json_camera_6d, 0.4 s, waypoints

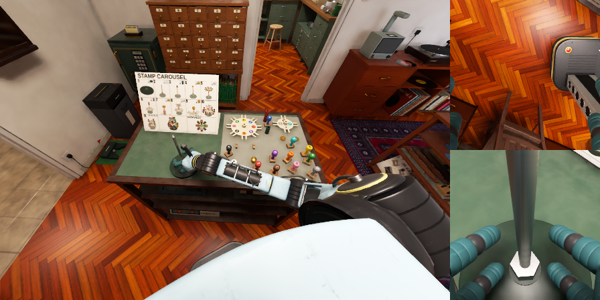R -194 44 685, -66 -3 75, 59 -64 49, 39, tips 19 -28 131, 19 27 131, -19 27 131, -19 -27 131. L -509 179 144, 0 61 79, 90 -34 27, 112, tips 19 66 131, 19 -66 131, -19 -66 131, -19 66 131. Base. Head -26 52. Camera 622, 0 -61 -79
{"right": {"position": [-0.194, 0.044, 0.685], "rotation": [-0.468, -0.765, -0.442, 0.586, -0.643, 0.493], "gripper": 0.039, "thumb": [0.019, -0.028, 0.131], "index": [0.019, 0.027, 0.131], "middle": [-0.019, 0.027, 0.131], "ring": [-0.019, -0.027, 0.131]}, "left": {"position": [-0.509, 0.179, 0.144], "rotation": [-0.434, -0.713, 0.551, 0.901, -0.342, 0.267], "gripper": 0.112, "thumb": [0.019, 0.066, 0.131], "index": [0.019, -0.066, 0.131], "middle": [-0.019, -0.066, 0.131], "ring": [-0.019, 0.066, 0.131]}, "base": [0.000, 0.000, 0.000], "head": [-0.451, 0.916]}

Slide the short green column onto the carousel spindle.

{"right": {"position": [-0.144, 0.040, 0.646], "rotation": [-0.458, -0.773, -0.439, 0.610, -0.633, 0.477], "gripper": 0.031, "thumb": [0.019, -0.025, 0.130], "index": [0.019, 0.024, 0.130], "middle": [-0.019, 0.025, 0.130], "ring": [-0.019, -0.024, 0.131]}, "left": {"position": [-0.508, 0.179, 0.144], "rotation": [-0.434, -0.713, 0.551, 0.901, -0.342, 0.267], "gripper": 0.112, "thumb": [0.019, 0.066, 0.131], "index": [0.019, -0.066, 0.131], "middle": [-0.019, -0.066, 0.131], "ring": [-0.019, 0.066, 0.131]}, "base": [0.000, 0.000, 0.000], "head": [-0.450, 0.915]}
